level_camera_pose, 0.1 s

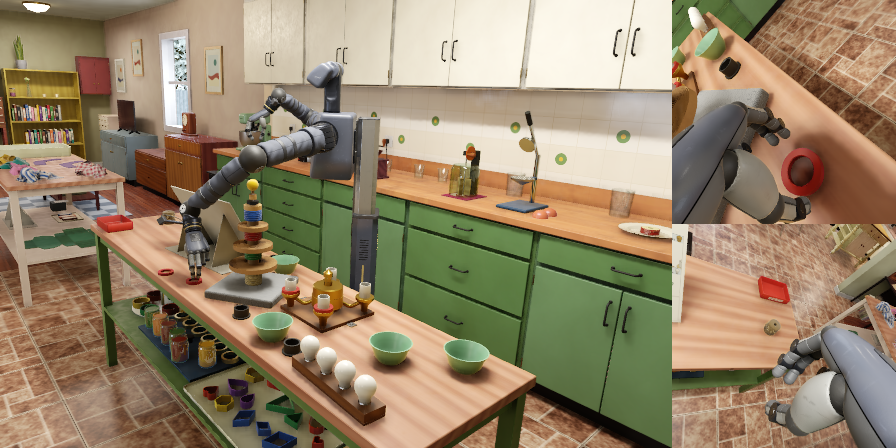R -372 221 2402, 0 100 0, -99 0 -12, 25, tips 15 27 125, 24 66 125, 6 67 125, -10 41 66, -22 39 59. L -478 622 1642, 0 100 0, -44 0 90, 67, tips 15 -6 124, 24 -88 125, 6 -88 125, -10 -40 66, -21 -39 59. Base. Camera 663, 1 26 97, 100 -3 0
R407555851500600500401500488025t500500500i500500500m500500500r500500500l500500500 L380656660500600500456500590067t500500500i500500500m500500500r500500500l500500500 B500500500

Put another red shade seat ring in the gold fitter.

R407555851500600500401500488024 L381656660500600500456500590067i499500500l501500499
